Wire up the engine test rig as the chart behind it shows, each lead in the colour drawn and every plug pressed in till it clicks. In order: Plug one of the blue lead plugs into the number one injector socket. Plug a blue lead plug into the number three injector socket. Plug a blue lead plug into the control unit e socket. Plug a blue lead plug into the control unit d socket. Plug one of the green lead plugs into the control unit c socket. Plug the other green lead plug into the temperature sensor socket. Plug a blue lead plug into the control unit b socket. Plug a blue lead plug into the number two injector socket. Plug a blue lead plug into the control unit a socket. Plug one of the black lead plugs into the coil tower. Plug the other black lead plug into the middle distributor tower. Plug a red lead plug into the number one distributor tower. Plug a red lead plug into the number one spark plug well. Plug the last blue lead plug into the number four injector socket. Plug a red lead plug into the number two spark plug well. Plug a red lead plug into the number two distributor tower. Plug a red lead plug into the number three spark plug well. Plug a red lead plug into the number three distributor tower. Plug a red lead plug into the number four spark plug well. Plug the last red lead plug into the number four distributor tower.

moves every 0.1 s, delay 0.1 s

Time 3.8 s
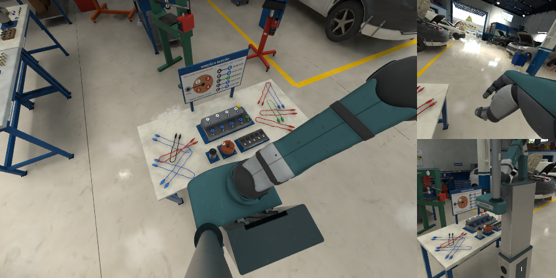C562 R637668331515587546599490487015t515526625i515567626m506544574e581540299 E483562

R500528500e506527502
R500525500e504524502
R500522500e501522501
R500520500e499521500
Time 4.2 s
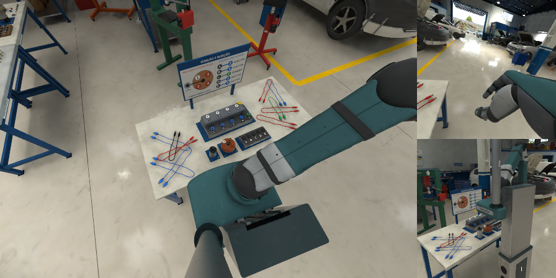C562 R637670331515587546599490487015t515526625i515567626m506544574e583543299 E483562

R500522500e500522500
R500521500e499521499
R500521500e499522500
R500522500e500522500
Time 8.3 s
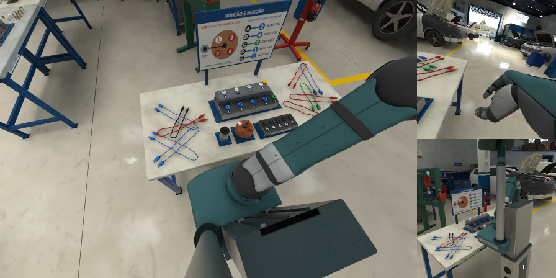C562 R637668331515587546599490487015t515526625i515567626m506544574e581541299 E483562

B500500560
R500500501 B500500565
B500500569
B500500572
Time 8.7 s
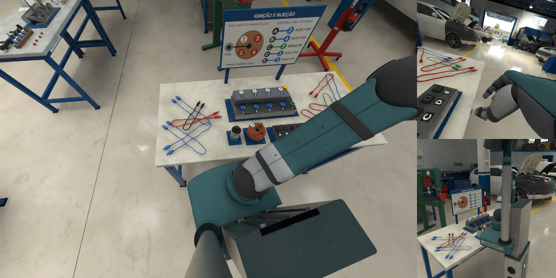C562 R637668331515587546599490488015t515526625i515567626m506544574e582541298 E483562

B500500576
B500500580
B500500583
B500500585
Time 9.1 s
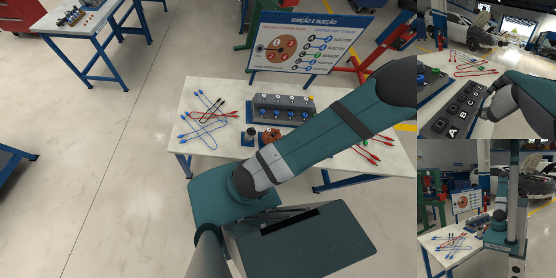C562 R637668331515587546599490488015t515526625i515567626m506544574e581541299 E483562

B500500587
R499500501 B500500588
B500500590
B500500591
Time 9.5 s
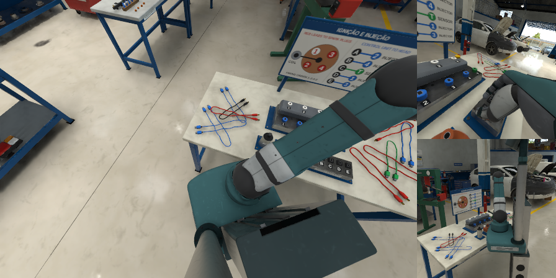C562 R637668331515587546599490488015t515526625i515567626m506544574e581541299 E483562

B500500592
B500500592
B500500591
B500500591
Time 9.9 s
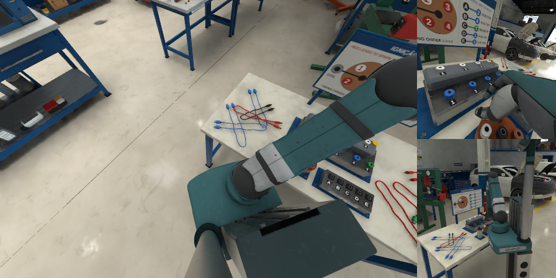C562 R637668331515587546599490488015t515526625i515567626m506544574e581541299 E483562

B500500590
R500500500 B500500589
B500500588
B500500585
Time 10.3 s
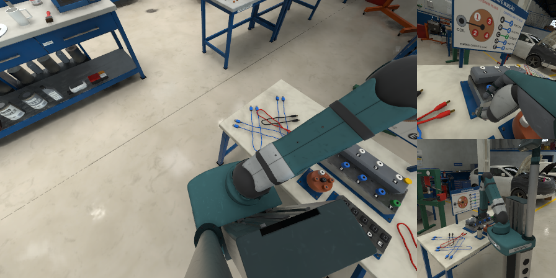C562 R637668331515587546599490488015t515526625i515567626m506544574e581541299 E483562

B500500582
B500500579
B500500576
B500500573
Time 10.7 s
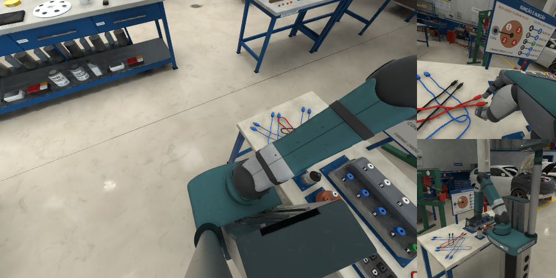C562 R637668331515587546599490488015t515526625i515567626m506544574e582541298 E483562

R500500500 B500500569
B500500565
B500500561
B500500556
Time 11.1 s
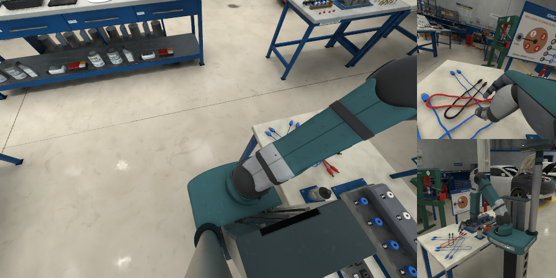C562 R637668331515587546599490488015t515526625i515567626m506544574e581541299 E483562

B500500551
R500500500 B500500546
B500500541
B500500535
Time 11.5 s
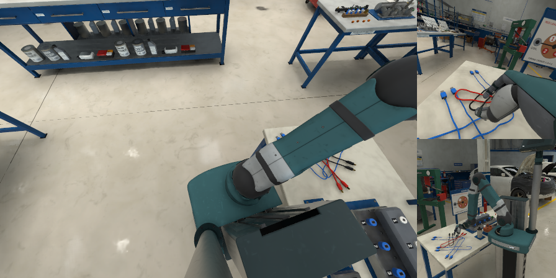C562 R637668331515587546599490487015t515526625i515567626m506544574e581541299 E483562

R500500500 B500500529
B500500524
B500500519
R500500500 B500500513
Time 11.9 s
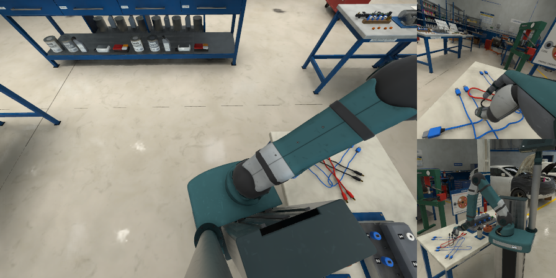C562 R637668331515587546599490487015t515526625i515567626m506544574e581541299 E483562

R500500499
B504500501
R500500500 B513500500
B526500500
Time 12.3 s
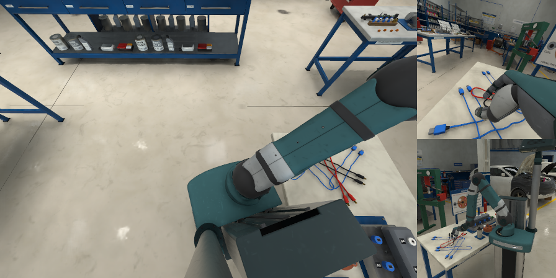C562 R637668331515587546599490487015t515526625i515567626m506544574e581541300 E483562

B539500499
B550500499
B558500499
B564500500
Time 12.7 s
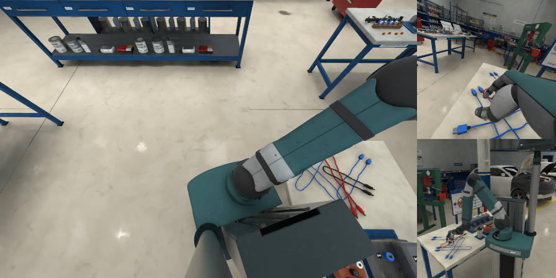C562 R637668331515587546599490487015t515526625i515567626m506544574e581541299 E483562

B568500500
B568500500
B565500499
B559500499
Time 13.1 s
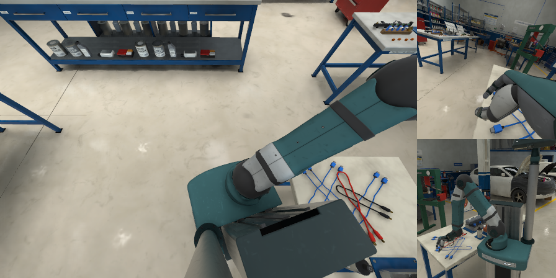C562 R637668330515587546599490487015t515526625i515567626m506544574e581541298 E483562

B551500500
B540500500
B527500500
B514500500
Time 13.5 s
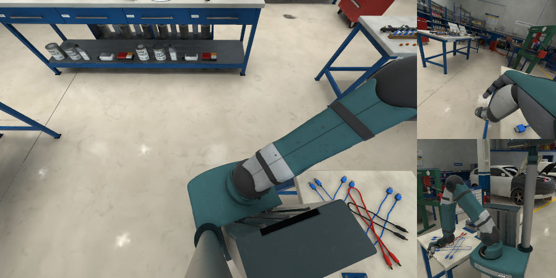C562 R637668330515588546599490487015t515526625i515567626m506544574e581541298 E483562

hold
hold
hold
hold
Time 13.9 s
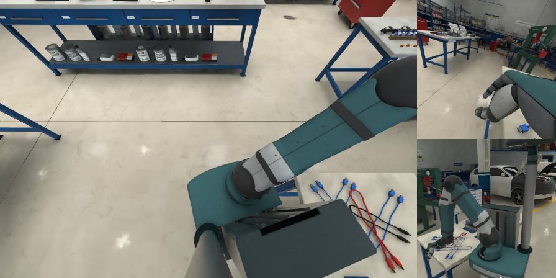C562 R637668331515587546599490487015t515526625i515567626m506544574e581541299 E483562

hold
hold
E497500
E484498
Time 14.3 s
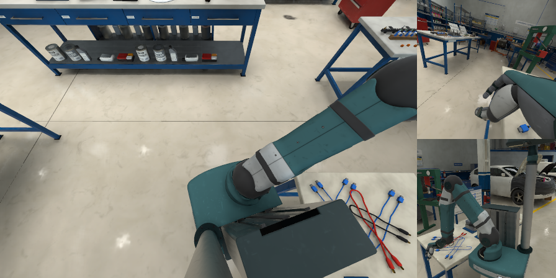C562 R637668331515587546599490487015t515526625i515567626m506544574e581541299 E483562

E461494
E432490
E402485
E375482
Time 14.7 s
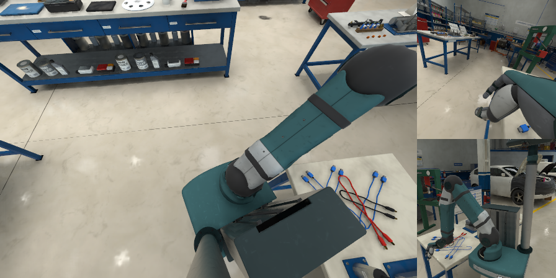C560 R613669358504587548599490510015t515526625i515567626m506544574e566542314 E470561

E353478
E337476
E328474
E325474
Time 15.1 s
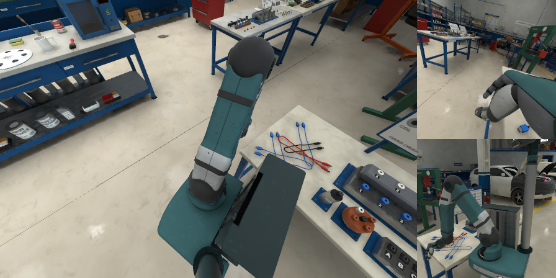C555 R520670399475587541574490567015t515526625i515567626m506544574e508543335 E433555

E329475
E340477
E359479
E383483
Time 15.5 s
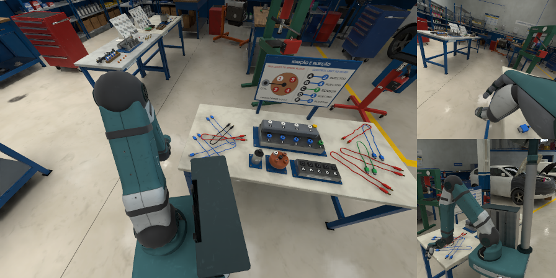C549 R413671372454587516515490598015t515526625i515567626m506544574e444544315 E394549

E412487
E444492
hold
hold
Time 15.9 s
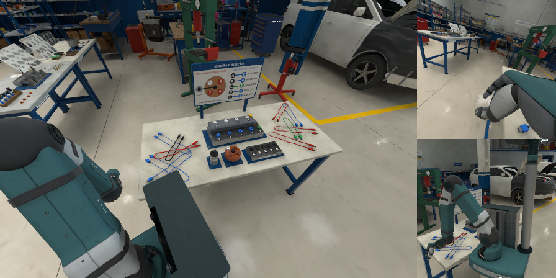C547 R376672338451587501484490598015t515526625i515567626m506544574e422545293 E377547

hold
hold
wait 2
R511508519499508504500
R522516538498517509500
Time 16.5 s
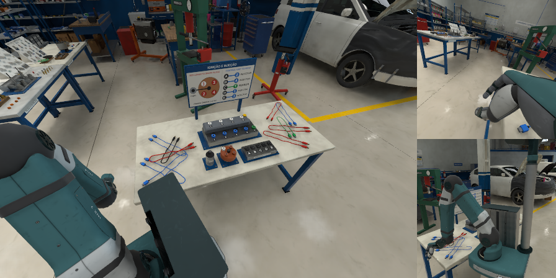C546 R375672336451587501484490598015t515526625i515567626m506544574e422546294 E376547

R529522549498521512500
R532522549499521513500
R536522547500521513500
R539522547500521513500
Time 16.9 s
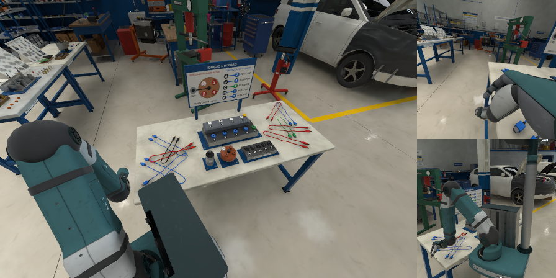C546 R386680355440578515514492599015t515526625i515567626m506544574e423558310 E376547

R539522544500520513500
R538522540501519513500
R533518533501516511500
R528515527501512508500
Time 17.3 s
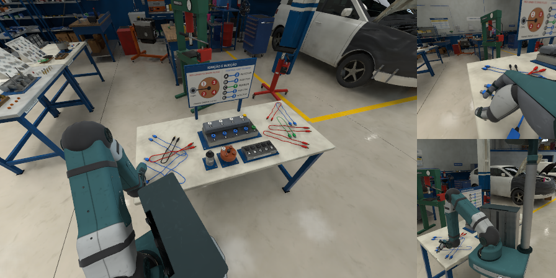C547 R398688371433568530537496593015t515526625i515567626m506544574e427568320 E376547

R521510521501509506500
R515508516501507505500
R509504509
hold
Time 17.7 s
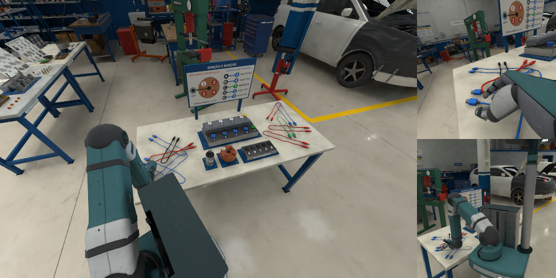C547 R406693381431560540550500586015t515526625i515567626m506544574e432576326 E376547

hold
hold
R489502512499498498500
R479504523498495496500
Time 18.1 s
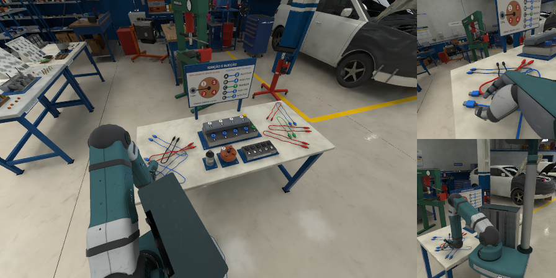C546 R407693381431561540551500586015t515526625i515567626m506544574e432576326 E376547

R478508524498495496500
R484510517498497497500
R491512509
R496512503
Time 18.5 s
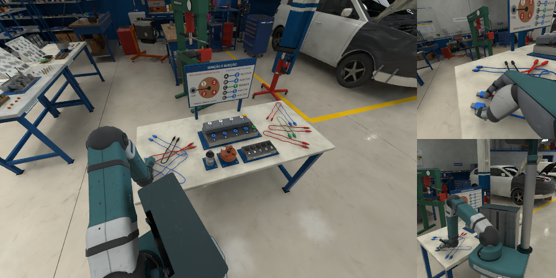C547 R399696390432565535546500589015t515526625i515567626m506544574e429579327 E376547

R499511501
R500509500501500500500
R500505500
hold
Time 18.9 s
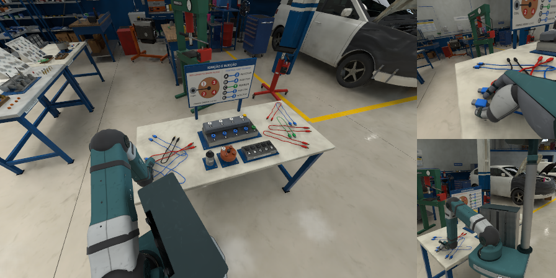C546 R398700390432565535545500589014t516526625i516567625m506544574e428583329 E376547

Ri499502500
hold
Rt499506500i500496500
hold
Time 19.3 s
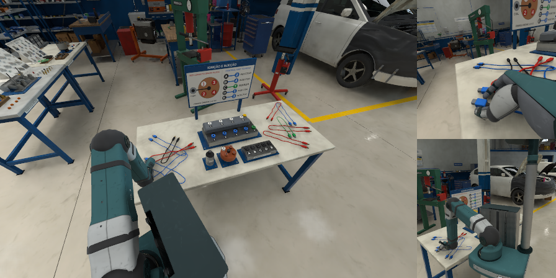C546 R398700390432564535545500589014t516526625i515567625m506544574e428583329 E376547

R500501501t499506500i500495500
Rt498506500i500494500
R500500500t498506500i500494500
Rt499502499i500498499
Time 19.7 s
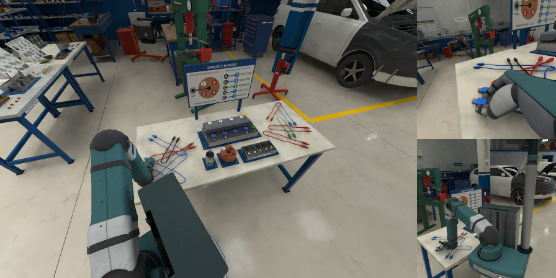C546 R398700390432564535545500589006t517531625i516562626m506544574e428582328 E376547

Rt499508498i501492498
Rt500513496i502488496m500500497
R500500499500500501500t499512497i501489497
R500502499502502505500t499510498i501491498m500500497
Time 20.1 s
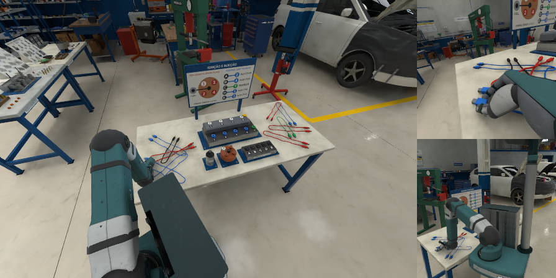C546 R398700390432565535545500589005t516533625i516561626m506544572e428582328 E376547

R501504499505504509500t499508498i501492498m500500497
R501505499504503508500m500500497
R500504500502502504500t500510497i502490497m500500497
R500503500t500511497i502489497m500500497
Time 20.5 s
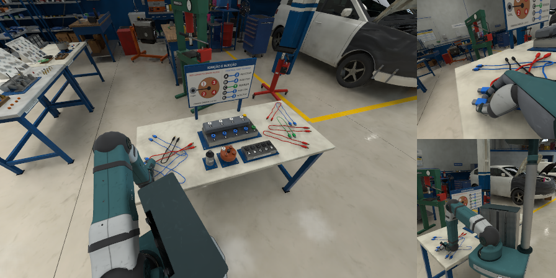C546 R398700390428557540549500587005t516533625i515561626m506544569e428586330 E376547

Rt500512497m500500497
Rt500515495i502485495m500500497
Rt501524491i504477491
Rt502530488i505471487m500501498
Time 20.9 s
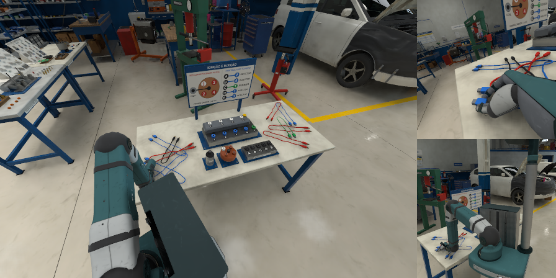C546 R398700390428556541549500587004t517533625i517561626m506544565e428587330 E376547

R500500500t501530487m500501498
R500498500
R500495500
R500491500
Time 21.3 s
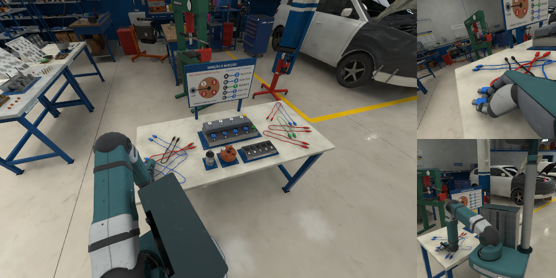C547 R398700390428556541549500587004t516534625i515560626m506545563e428587330 E376547

R500483500t501523492i504477491m500500499
R500478500t501515495i503485495
R500472500
R500471500t501515495
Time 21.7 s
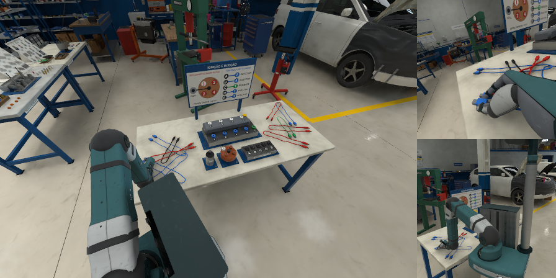C547 R398693390428556541549500587004t516534625i516561626m506545562e429578326 E376547

R500481500
hold
R499499501
hold
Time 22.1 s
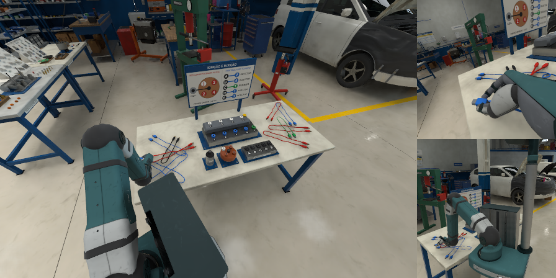C546 R398687390428556541549500587004t516534625i516561626m506545562e430574325 E376547

hold
R501496500502496492500
R501493501503492483500
R502491502504490479500
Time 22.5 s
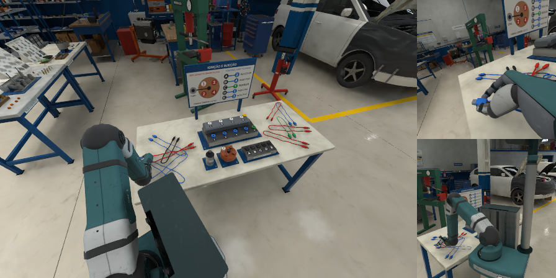C547 R398686390429558540548497588004t516534625i516561626m506545562e430573324 E376547

R502491502504489479500
R501491502504489480500
R501491501504489480500
R501491501504488480500
